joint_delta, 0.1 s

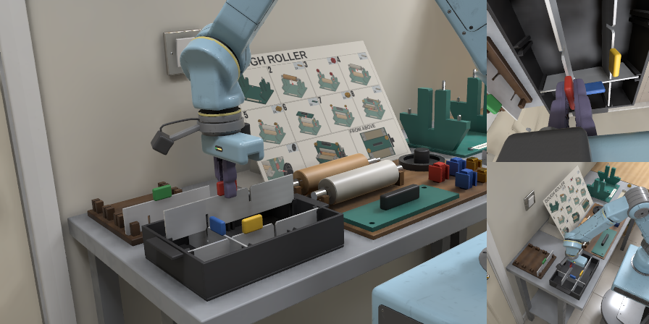R joints -49 27 -15 115 -2 46 107, 414 271 964, 0 0 -100, -100 2 0, 7. Torso joints 526. Camera -269 733 1231, 78 -57 -27, -60 -80 -6

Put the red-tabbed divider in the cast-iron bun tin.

R504512504506513477500494
